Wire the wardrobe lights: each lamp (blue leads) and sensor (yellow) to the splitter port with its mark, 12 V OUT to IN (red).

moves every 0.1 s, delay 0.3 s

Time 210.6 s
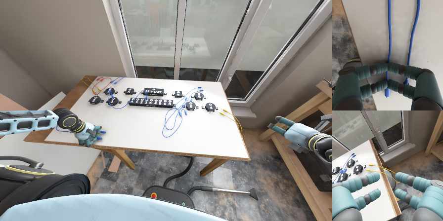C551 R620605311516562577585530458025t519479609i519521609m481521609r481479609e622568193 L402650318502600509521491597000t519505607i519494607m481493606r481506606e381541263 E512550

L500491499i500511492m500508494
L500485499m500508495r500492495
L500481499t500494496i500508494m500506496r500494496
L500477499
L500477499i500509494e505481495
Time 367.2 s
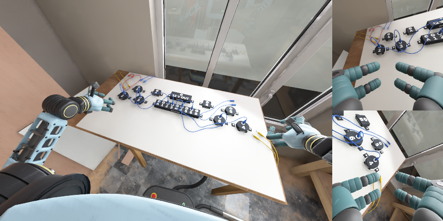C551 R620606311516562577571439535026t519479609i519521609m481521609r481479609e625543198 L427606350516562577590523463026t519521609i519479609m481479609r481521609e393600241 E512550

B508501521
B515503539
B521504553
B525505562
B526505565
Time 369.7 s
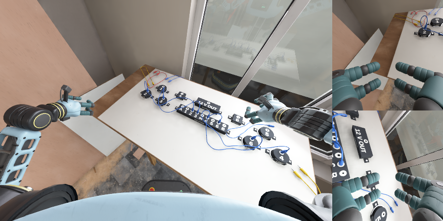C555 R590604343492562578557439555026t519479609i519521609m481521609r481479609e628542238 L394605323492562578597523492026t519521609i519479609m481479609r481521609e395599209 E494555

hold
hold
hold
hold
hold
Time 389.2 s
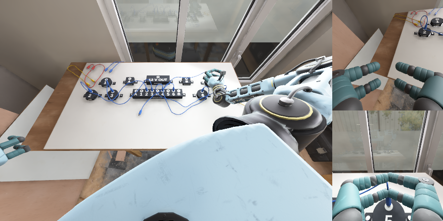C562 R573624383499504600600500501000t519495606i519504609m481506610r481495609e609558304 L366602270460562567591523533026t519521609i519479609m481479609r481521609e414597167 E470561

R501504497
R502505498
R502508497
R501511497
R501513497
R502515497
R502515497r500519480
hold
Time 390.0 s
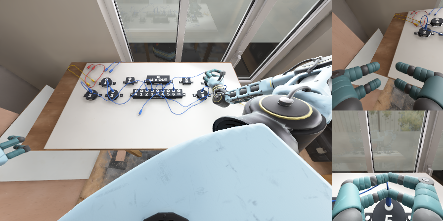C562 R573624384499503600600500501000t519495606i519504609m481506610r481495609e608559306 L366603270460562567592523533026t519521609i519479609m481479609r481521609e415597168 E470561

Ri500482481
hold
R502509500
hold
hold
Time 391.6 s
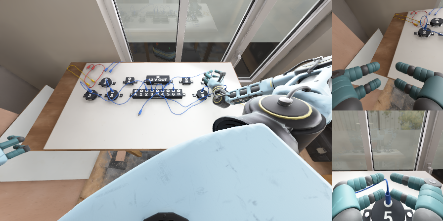C562 R573625382499505600600500501012t519486609i519514609m481515609r481485609e608559304 L366602270460562567591523533026t519521609i519479609m481479609r481521609e414597167 E470561

R501498490t500495500i500506500m500505500r500495500
R501497482t500496500i500504500m500504500
R501495476
R500493473
R501492474
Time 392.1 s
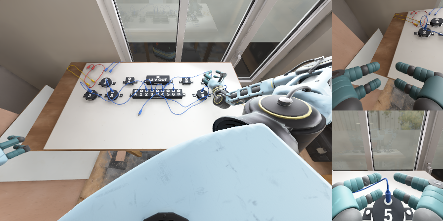C562 R573625380499505600600500501022t519481609i519519609m481519609r481481609e609559304 L366602270460562567591523533026t519521609i519479609m481479609r481521609e414597167 E470561

R500493482
hold
R500499497
R500500499
hold
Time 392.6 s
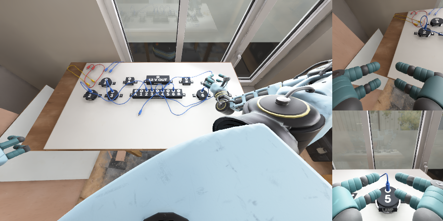C562 R573622371499505600600500501026t519479609i519521609m481521609r481479609e612556299 L366602270460562567591523533026t519521609i519479609m481479609r481521609e414597167 E470561

hold
R501486497500500501500
R500472496500500503500
R493460502500500506500
R482458509500500508500
R463470514501500508500
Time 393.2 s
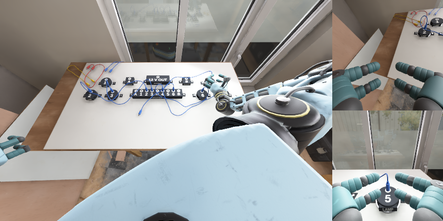C562 R573620370499505600600501501026t519479609i519521609m481521609r481479609e614553295 L366602270460562567591523533026t519521609i519479609m481479609r481521609e414597167 E470561

R446486515500500507500
R434497514498500506500
R430500511494500505500t500505500i500495500m500495500r500505500
R430500502488501505500
R431501492481501505500t500505500
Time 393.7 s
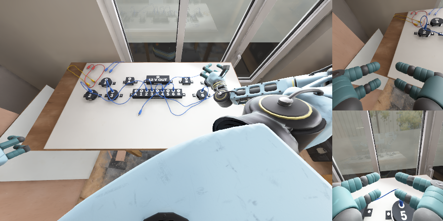C562 R562607375499505600599511501026t519479609i519521609m481521609r481479609e613553296 L366602270460562567591523533026t519521609i519479609m481479609r481521609e414597168 E470561

R432502483477501505500t500503498i500494497m500494497r500505497
R433502478474501505500t500501499i500499499m500499499r500501499e458505538
R435503475472501504500t500500501i500500501m500500501r500500501
R437503473471502504500t500500501i500501501m500501501
R443503468470502504500t500500501i500501501r500499501
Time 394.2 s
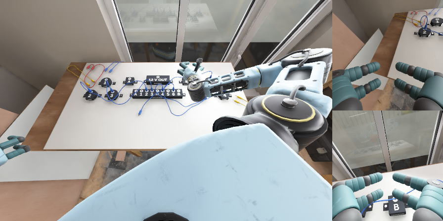C562 R528609374499529596598519495014t519485608i519515608m481515608r481485608e596562318 L366602270460562567591523533026t519521609i519479609m481479609r481521609e414597167 E470561

R449503464470503504500
R459503459469503503500
R467505456469502502500
R474505454469501501500
R478505453469501500500
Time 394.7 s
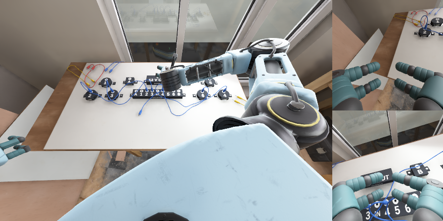C562 R504611361500564577597520484014t519485609i519515609m481515609r481484609e579562329 L366603270460562567591523533026t519521609i519479609m481479609r481521609e415597167 E470561

R476506457469501500500
R470506463470501500500
R460509471470501500500
R455515477472500500500
R459532482479500500500
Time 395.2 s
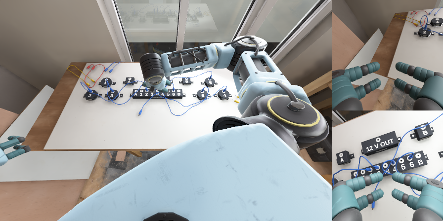C562 R489614339501593536596509474015t519485609i519516609m481515609r481484609e563564333 L366603270460562567591523533026t519521609i519479609m481479609r481521609e415597167 E470561

R469547486488500501500
R480549491
R489540495
R495524498
hold
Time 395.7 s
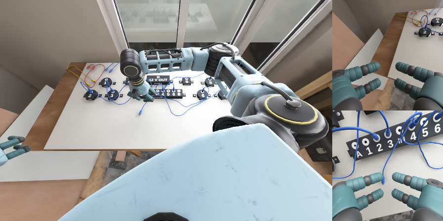C562 R472627328502600503596499472015t519485609i519516609m481515609r481484609e547572332 L366603270460562567591523533026t519521609i519479609m481479609r481521609e415597167 E470561

hold
R502501501
hold
hold
hold
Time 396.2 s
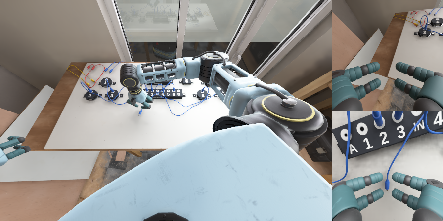C562 R470635327501600503596500472015t519485609i519516609m481515609r481484609e545575331 L366603270460562567592523533026t519521609i519479609m481479609r481521609e415597167 E470561

hold
hold
R502500500
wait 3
R501505502500501500500t500504500i500496500m500496500r500505500
R501511504t500504498i500494497m500495497r500506497
R501516504t500503500i500496500m500497500r500504500
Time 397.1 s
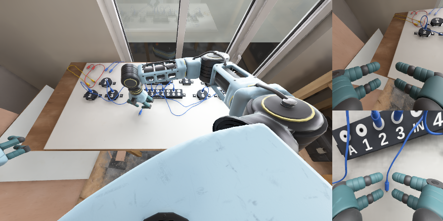C562 R470635328501600504596500472015t519485609i519516609m481515609r481484609e546575331 L366603270460562567592523533026t519521609i519479609m481479609r481521609e415597167 E470561

R502517502t500504497i500493496m500494496r500506496
R502517500t500500501i500501501m500501501r500499501
R501515499t500500501i500501502m500500502r500499502
R501513499i500502502r500498502
R501509499i500501501
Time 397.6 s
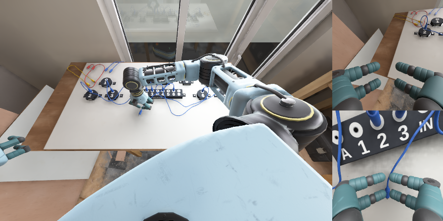C562 R470641329501600503596500471003t519490607i519509607m481510607r481491607e545577330 L366603270460562567592523533026t519521609i519479609m481479609r481521609e415597167 E470561

R501506500
R501503499
R499501493499501500500
R497501486498500501500i500501501m500501500
R495501481497500501500e494501499
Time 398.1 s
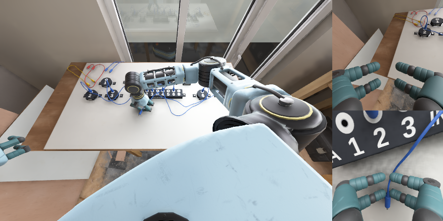C562 R470645329501600504596500471006t519489609i519511608m481511609r481489609e545579330 L366603270460562567591523533026t519521609i519479609m481479609r481521609e415597167 E470561

R495502481497500501500i500501502
R497504486
R499506493i500502503
Rt500505500i500498503m500496500r500505500
R501506498i500497503
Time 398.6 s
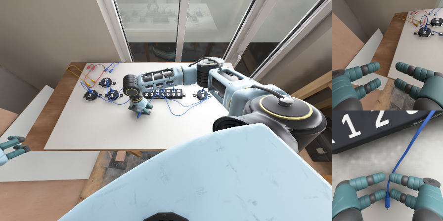C562 R468646323500600501596500470004t519489609i519510607m481511609r481489609e543579329 L366603270460562567591523533026t519521609i519479609m481479609r481521609e415597167 E470561

Ri500502503m500496501
R500506498t500504501m500501501r500499501
Rt500505501
hold
Rt500501500i500502502r500500501
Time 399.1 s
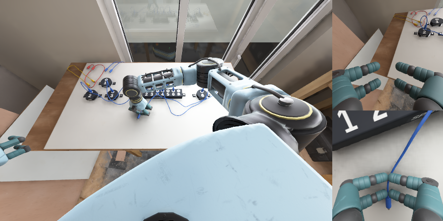C562 R468646323500600500596500470000t519494609i519508607m481509608r481492608e543579330 L366603270460562567591523533026t519521609i519479609m481479609r481521609e414597168 E470561

Rt500501498i500497500m500495498r500504498
hold
R501503498
R500501498
R500499498m500497499
